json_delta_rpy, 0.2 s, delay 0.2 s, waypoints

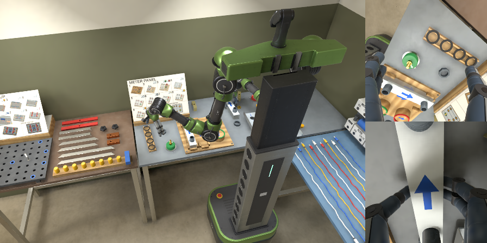R 562 -51 35, 0 0 -100, 2 -100 0, 41, tips 0 -29 144, 12 30 146, -12 30 146. L 287 585 201, -1 0 -100, 88 47 -1, 126, tips 0 75 145, 12 -74 147, -12 -74 147. Base. Camera -987 693 1423, 71 -17 -68, -24 -97 -2

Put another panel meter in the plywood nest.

{"right": {"position": {"x": -13.5, "y": 42.7, "z": 63.2}, "rotation": {"roll": 0.6, "pitch": 0.0, "yaw": 0.5}, "grip": 0.22, "thumb": {"thumb_x": 0.0, "thumb_y": 31.0, "thumb_z": -13.0}, "index": {"index_x": 0.0, "index_y": -28.1, "index_z": -9.2}, "middle": {"middle_x": 0.0, "middle_y": -27.2, "middle_z": -9.2}}, "left": {"position": {"x": -0.3, "y": -0.7, "z": 0.6}, "rotation": {"roll": 0.2, "pitch": -0.1, "yaw": -0.2}}, "base": {"forward": 0.4, "left": -0.3, "turn_left": 0.0}}
